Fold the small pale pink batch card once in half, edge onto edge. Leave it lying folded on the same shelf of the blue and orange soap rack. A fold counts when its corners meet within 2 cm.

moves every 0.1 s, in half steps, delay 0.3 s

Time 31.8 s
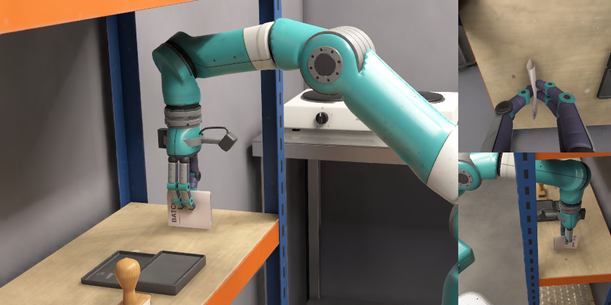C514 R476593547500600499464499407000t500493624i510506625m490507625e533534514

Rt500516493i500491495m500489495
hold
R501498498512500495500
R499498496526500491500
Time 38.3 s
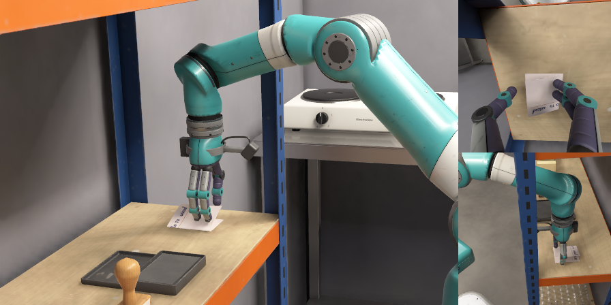C514 R486599553501600504467504406053t500466622i510533623m490533623e539530515

R499506502
R499492502
R495478503
R477478508
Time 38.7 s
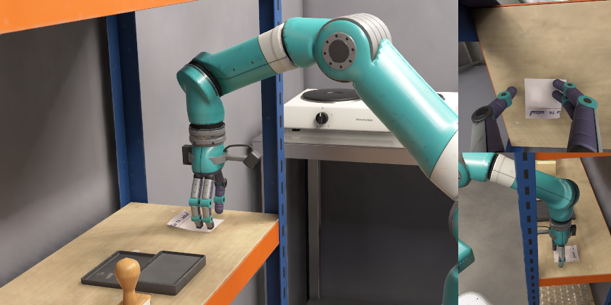C514 R486602552500600504467504406053t500466622i510533623m490533623e538530515

R456488514
R442496521
R444500519
R465510513
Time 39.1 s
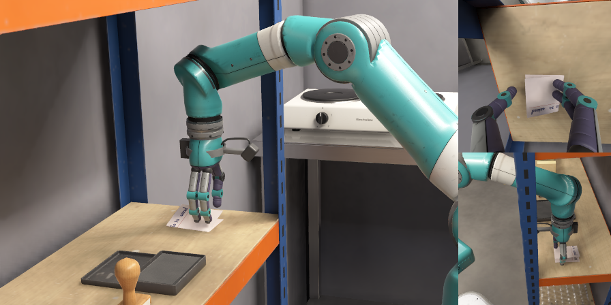C514 R483598554501600504467504406053t500466622i510533623m490533623e535534516

R486522504
R500524500
R500518500
R500512500
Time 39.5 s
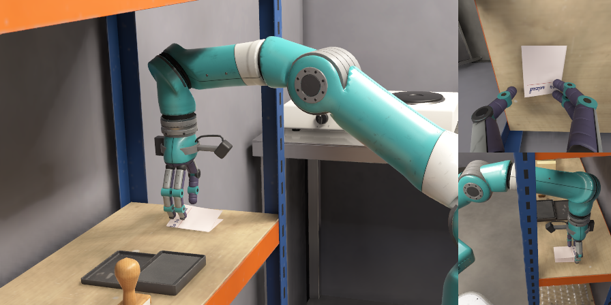C514 R474599557501600504467504406053t500466622i510533623m490533623e529543519

R499506502
R499490502
R502472501
R511462497
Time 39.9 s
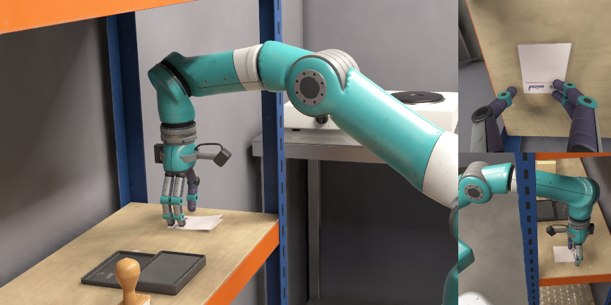C514 R474602557501600504467504406053t500466622i510533623m490533623e529543519

R523464492
R528470489
R526476489
R516486494
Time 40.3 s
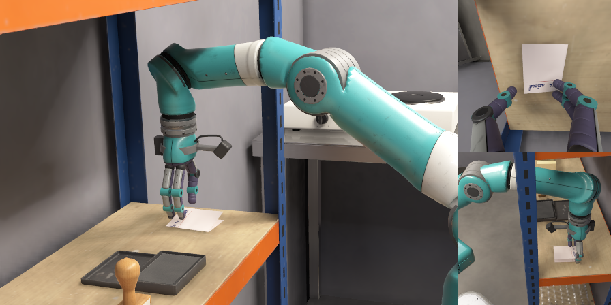C514 R475596556501600504467504406053t500466622i510533623m490533623e531539518

R507494498
hold
hold
R515498477t500492500i500508500m500508500
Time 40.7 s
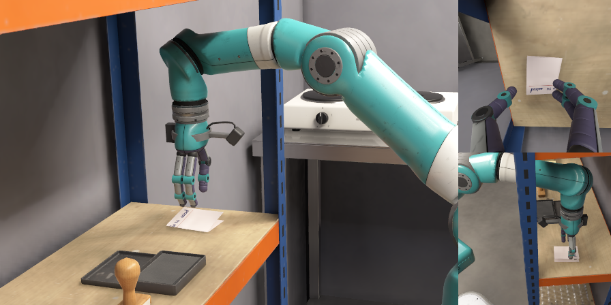C514 R480592555501600504467504406053t500466622i510533623m490533623e534535517

R530496455t500483500i500517500m500517500
R538492442t500476500i500523500m500524500
R537492444t500480500i500519500m500519500
R535494445i500514499m500514499
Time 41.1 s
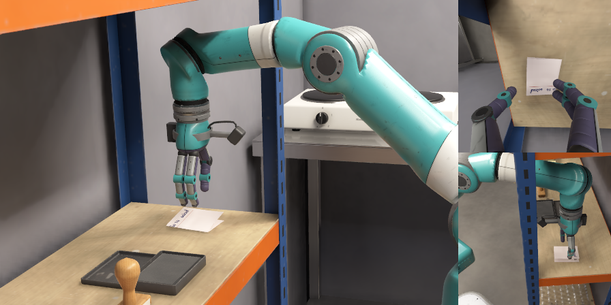C514 R481592552501600504467504406061t500462623i510537624m490537624e538530513

R535496445t500493499
R535496445
R535496445i500501500
R534496447
